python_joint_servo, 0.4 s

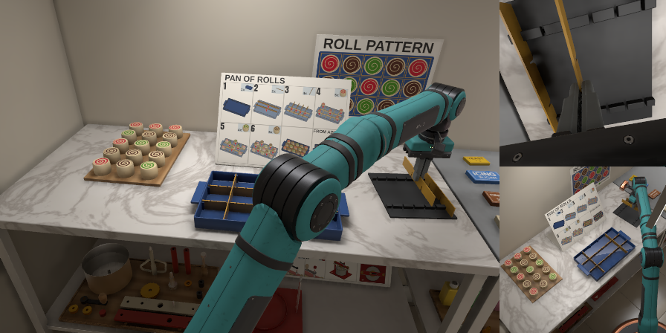R joints 45 34 57 0 89 -47, 716 -645 67, 0 0 -100, -5 100 0, 2. Base. Camera -149 -205 599, 85 4 -52, 6 -100 2
arm.servo_j([0.777, 0.585, 1.001, 0.001, 1.550, -0.825])
arm.gripper.move(0.002)
base.move(0.000, 0.000, 0.000)

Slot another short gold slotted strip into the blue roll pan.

arm.servo_j([0.727, 0.439, 1.174, 0.008, 1.515, -0.756])
arm.gripper.move(0.000)
